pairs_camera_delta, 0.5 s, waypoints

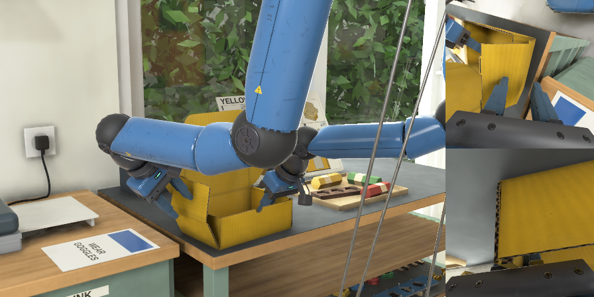R 108 152 1283, -34 73 59, -79 12 -60, 14. L -93 115 1095, 46 64 62, -59 74 -32, 39. Base. Camera 1283, -1 -98 -19

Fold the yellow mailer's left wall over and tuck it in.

R: position x=+1 y=+7 z=+1 rotation rx=+1.0 ry=+0.3 rz=+0.8 grip=-1 | L: position x=+39 y=+4 z=+51 rotation rx=+1.7 ry=-4.6 rz=+3.7 grip=+11 | base forward=+0 left=+0 turn_left=+0.0
